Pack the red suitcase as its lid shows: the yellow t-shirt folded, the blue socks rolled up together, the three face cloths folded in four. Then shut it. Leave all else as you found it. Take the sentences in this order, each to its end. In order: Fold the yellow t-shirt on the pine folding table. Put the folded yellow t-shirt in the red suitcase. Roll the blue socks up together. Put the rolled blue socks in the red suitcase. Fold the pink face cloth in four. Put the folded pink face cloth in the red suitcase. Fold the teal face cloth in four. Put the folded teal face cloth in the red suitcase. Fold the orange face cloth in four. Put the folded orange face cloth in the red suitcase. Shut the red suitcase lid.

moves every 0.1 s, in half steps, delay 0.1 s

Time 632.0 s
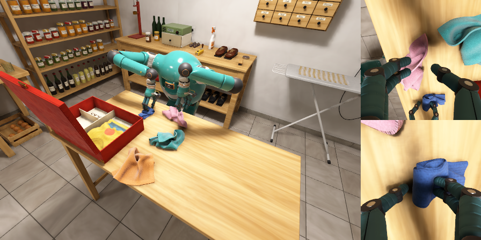C538 R454671494491598483451481415044t500469646i512530646m488530647e394601536 L511641458500600500437500423035t500527645i512475647m488474647e581607468

hold
Ri500499501
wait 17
Rm500500501
hold
hold
hold
hold
hold
Ri500500499
Rm500500499
hold
hold
Ri500500501
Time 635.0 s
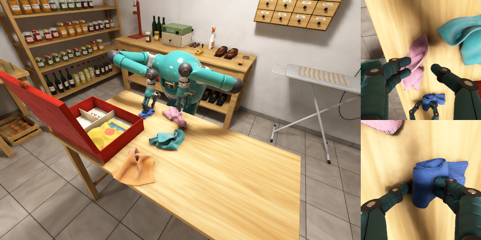C538 R454671494491598483451480415044t500469646i512530646m488530646e394601536 L511641458500600500437500423035t500527645i512475647m488474647e581607468

hold
hold
hold
Ri500499501
Rm500500501
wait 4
R500504500500500500500t500505500i500494500m500494500
hold
R498504499499500502500t500505500m500494500
R497504496496500503500t500505500i500494500m500494500
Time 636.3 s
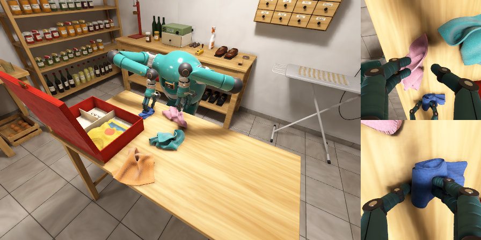C538 R454671494490598482452479415036t500474645i512527647m488526647e394601536 L511641458500600500437500423035t500527645i512475647m488474647e581607468

R497504496496500503500t500505500m500494500
R497504496496500503500t500505500i500494500m500494500
R497504496494500504500t500505500i500494500m500494500
R497504496494500504500t500505500i500494500m500493499
